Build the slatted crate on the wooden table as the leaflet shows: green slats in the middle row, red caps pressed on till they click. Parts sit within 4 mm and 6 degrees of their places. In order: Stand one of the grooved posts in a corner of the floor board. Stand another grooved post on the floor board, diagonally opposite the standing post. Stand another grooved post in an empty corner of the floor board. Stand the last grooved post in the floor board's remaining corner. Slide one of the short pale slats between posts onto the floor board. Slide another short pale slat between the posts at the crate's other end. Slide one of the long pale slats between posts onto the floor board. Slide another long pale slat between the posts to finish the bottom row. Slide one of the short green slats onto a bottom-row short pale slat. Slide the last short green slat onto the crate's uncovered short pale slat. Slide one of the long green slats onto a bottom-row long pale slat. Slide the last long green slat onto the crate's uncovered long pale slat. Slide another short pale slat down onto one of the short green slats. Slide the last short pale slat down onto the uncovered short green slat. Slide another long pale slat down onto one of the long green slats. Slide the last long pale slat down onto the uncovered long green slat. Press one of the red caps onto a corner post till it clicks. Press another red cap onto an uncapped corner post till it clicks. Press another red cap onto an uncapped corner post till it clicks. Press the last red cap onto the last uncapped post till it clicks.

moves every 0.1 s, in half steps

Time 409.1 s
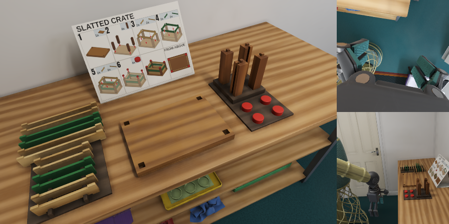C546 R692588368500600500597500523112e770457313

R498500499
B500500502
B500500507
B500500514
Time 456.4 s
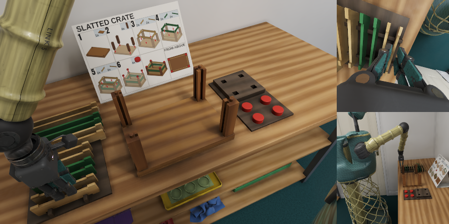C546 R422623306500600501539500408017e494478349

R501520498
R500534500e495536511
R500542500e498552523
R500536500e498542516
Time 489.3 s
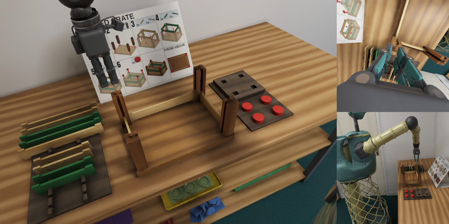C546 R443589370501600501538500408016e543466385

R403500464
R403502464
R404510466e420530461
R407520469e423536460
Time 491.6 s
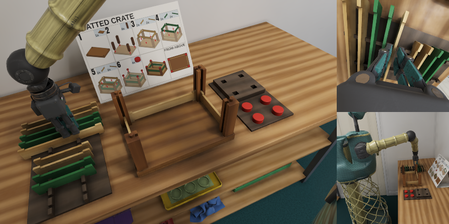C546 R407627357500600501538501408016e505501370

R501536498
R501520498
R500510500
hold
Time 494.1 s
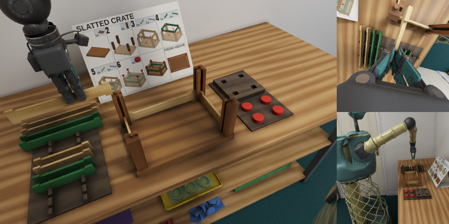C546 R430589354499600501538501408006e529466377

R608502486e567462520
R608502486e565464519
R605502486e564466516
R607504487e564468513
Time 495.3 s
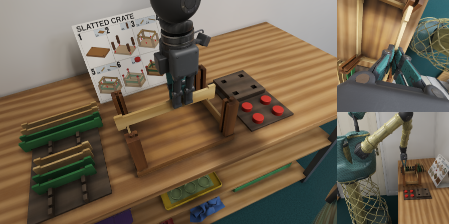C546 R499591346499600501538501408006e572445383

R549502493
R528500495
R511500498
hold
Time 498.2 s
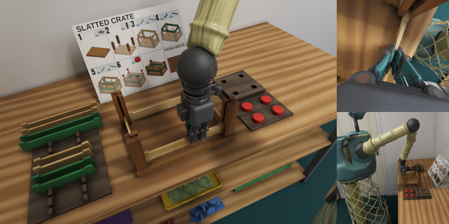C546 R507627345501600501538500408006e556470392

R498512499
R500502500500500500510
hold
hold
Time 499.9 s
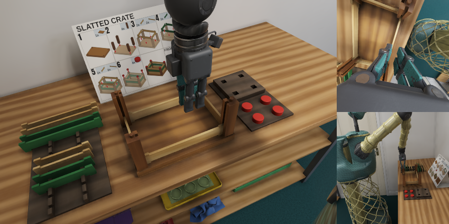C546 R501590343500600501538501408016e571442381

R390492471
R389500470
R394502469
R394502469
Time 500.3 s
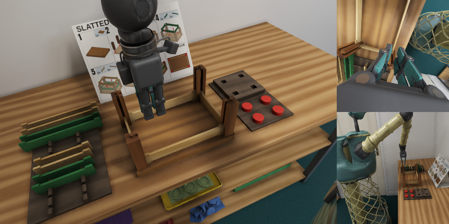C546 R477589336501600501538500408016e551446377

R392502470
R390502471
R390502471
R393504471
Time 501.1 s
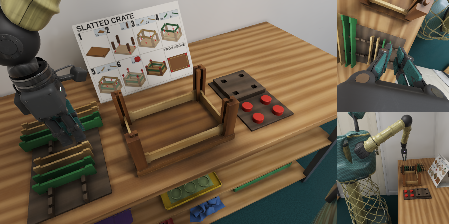C546 R431595324501600501538500408016e516464366

R443594487e435572478
R451596490e442572478
R459586488
R467572491
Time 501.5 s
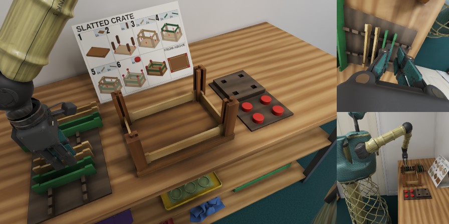C546 R420615321501600500538500408016e503480361

R476550495
R487530498
R497514500500500503500
hold
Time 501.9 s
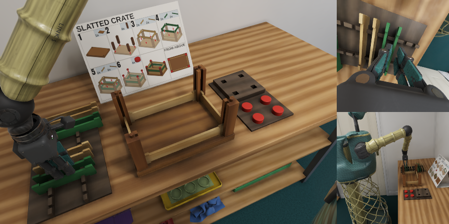C546 R416623320500600501538500408016e499487359

hold
hold
hold
R500508500
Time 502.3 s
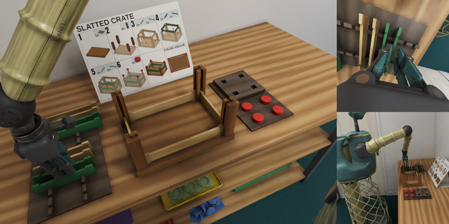C546 R417623320500600501538501408016e499486359

R500520500
R498534499
R498542499
R500536500
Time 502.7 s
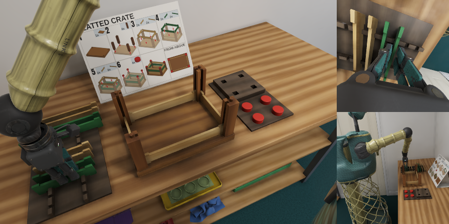C546 R416631320500600501538501408016e497492359

R500522500
hold
R502502501
R502500501500500500484
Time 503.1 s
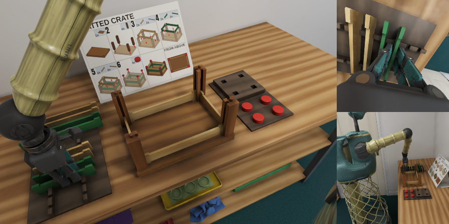C546 R417633320500600501538501408016e496494359

R500500500
hold
hold
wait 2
R500486500
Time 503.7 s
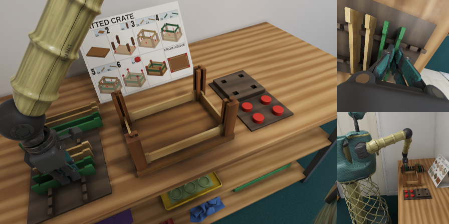C546 R417633320500600501538501408006e496494359

R500470500e504476498
R500444500e513454499
R501420498500498500500
R502402501500486500500
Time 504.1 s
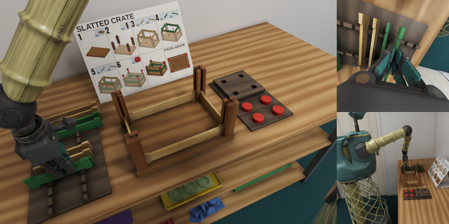C546 R416621320499600501539501408006e499485359

R508396503500474500500
R517396510498468499500
R530402516500464497500
R551418529500464497500e567448537
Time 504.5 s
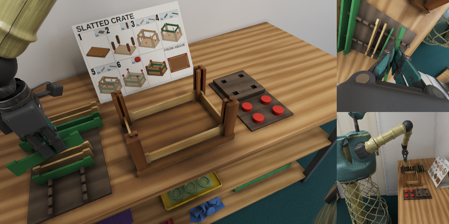C546 R420599322499600501559501419006e510472365

R570438540498466499500
R583462546498466499500
R591484552500466497500
R594498554501466498500
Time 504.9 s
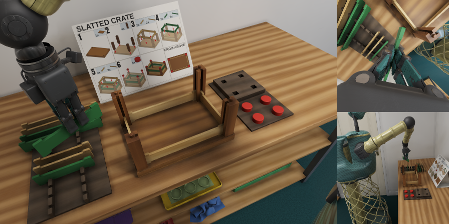C546 R438589332499600501578501437006e528465376

R593502551500464500500e587490547
R593502551498464499500
R595502553500466497500
R594502554501466498500
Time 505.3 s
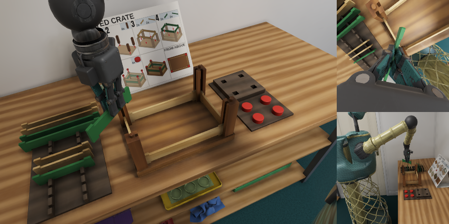C546 R458590344499600500592501461006e549464387

R592502553501466498500
R593502551501466498500
R593502551501466498500
R592502553500466497500
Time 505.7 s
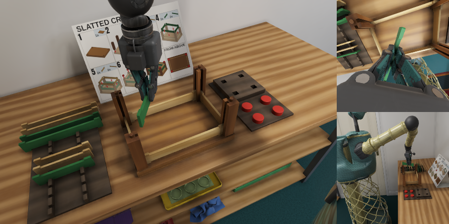C546 R479590355499600500599501486006e572465394

R592502553500466497500
R592502553501466498500
R593502551501466498500
R593502551501466498500
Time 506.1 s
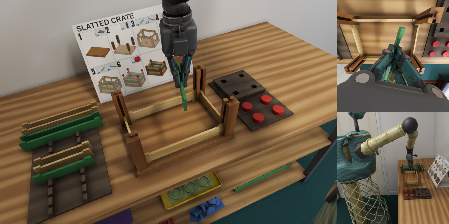C546 R500590367500600500599500513006e597467398

R588502552501466498500
R576502544501472498500
R563502535501478498500
R543500526501484498500
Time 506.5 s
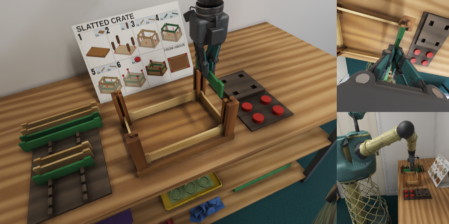C546 R517591377499600500594501534006e619471397

R524500515501490498500
R510500507
R502500501
hold
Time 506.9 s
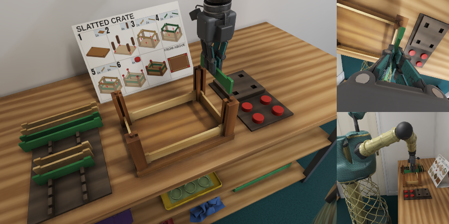C546 R521591379500600501592500538006e623472397

hold
hold
R498506499
R498514499
R498520499
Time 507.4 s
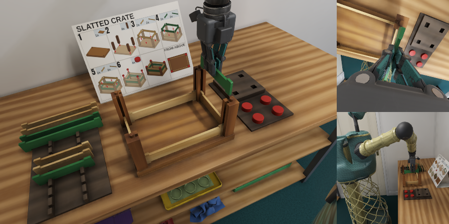C546 R521592379500600501592500538006e622472397

R498522499
R500520500
R500514500
R498506499
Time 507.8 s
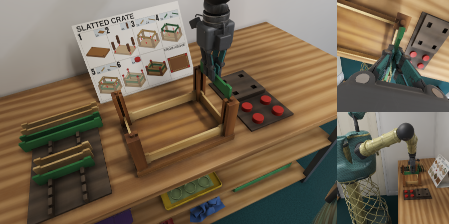C546 R521597379500600500592500538006e620474398

hold
hold
R500500500
R500502500
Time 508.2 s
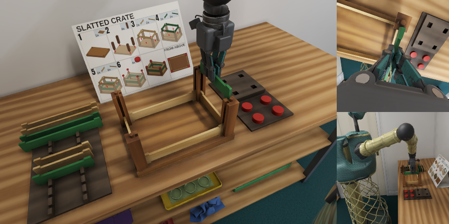C546 R521597379500600501592500538006e620474398

R501512498
R500526497
R498548499
R499566502
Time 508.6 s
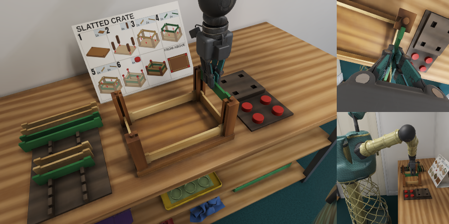C546 R521605379500600501592500538006e617477400

R500566500
R501556498
R501540498
R498524499
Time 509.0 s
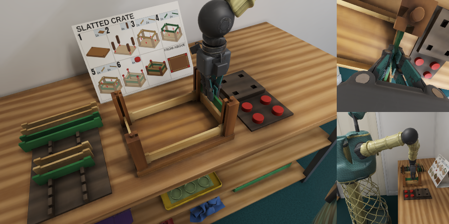C546 R521617379500600500592500538006e612483402

R498510499
R501502498500500500510
R501500498
hold
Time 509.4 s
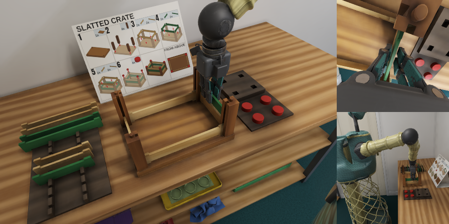C546 R521617379500600501592500538016e611484403

hold
hold
hold
R498486499
R498466499
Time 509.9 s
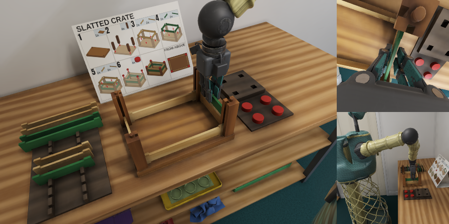C546 R521615379500600500592500538016e611483402

R500438500e531474488
R500416500
R496400495
R487400491500502500500
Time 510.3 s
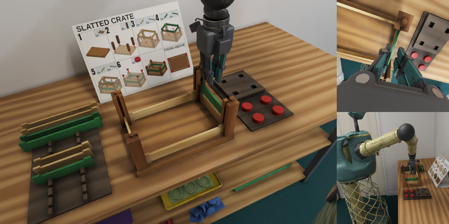C546 R520596379499600501593500538016e619475399

R453428477498516499500
R417464461498530499500
R399488453500536497500
R395498451498538499500
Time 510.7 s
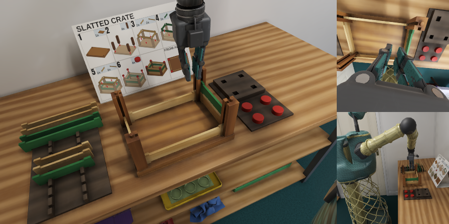C546 R502589370501600500599499516016e603466397

R399500448500538500500
R403500451500536503500
R400502451500536503500
R398502450499538502500
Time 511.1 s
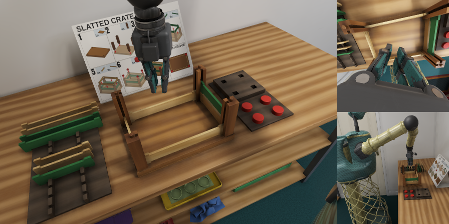C546 R480589359500600501599500488016e576463394

R398502450499538502500
R400500451499538502500
R400500451499538502500
R400502451500536503500
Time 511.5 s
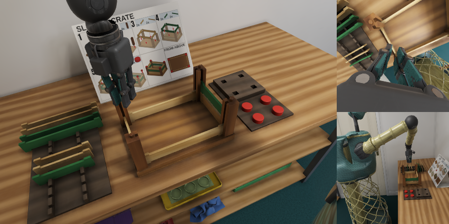C546 R458589348501600500592499460016e552463388

R398502450500536503500
R400502451500538500500
R403516454500538500500
R408534457500536503500
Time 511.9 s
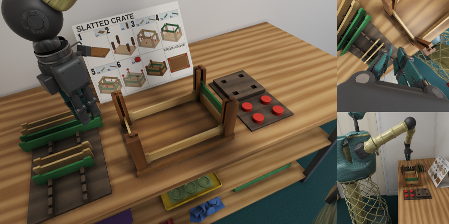C546 R436592337501600500576499436016e530466378

R421558463500536503500
R434578468500538503500
R441590473500538503500
R446590476500536503500
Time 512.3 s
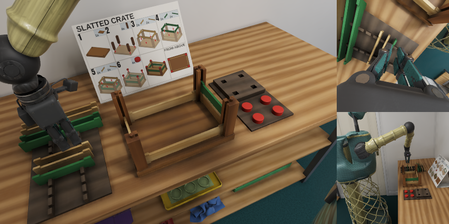C546 R421609330501600500555500417016e512477369

R453580479502532501500
R463566483502526501500e451542465
R475546487500518503500
R485526494500512503500
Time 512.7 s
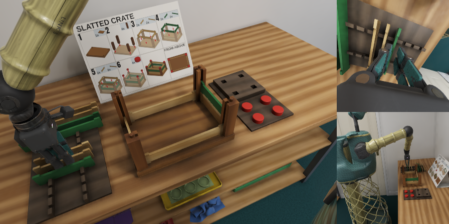C546 R414622327501600500540500408016e501488362

R496512499
hold
hold
hold
hold
